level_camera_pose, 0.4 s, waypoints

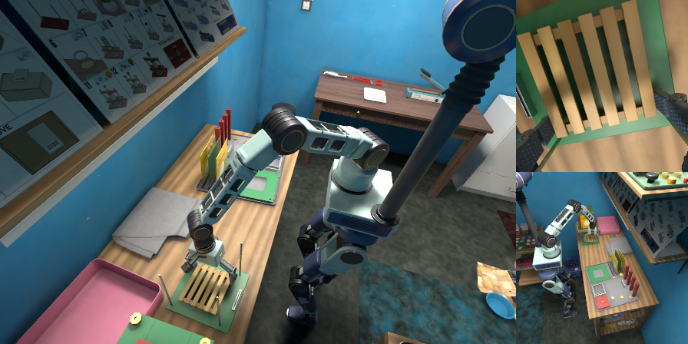R -93 909 427, 10 99 -6, -93 12 34, 138. Base. Camera 928, 5 68 73, 100 -7 0
R477727357510599494407512534138 B500500500

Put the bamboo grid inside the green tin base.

R477728357504600497406505533138
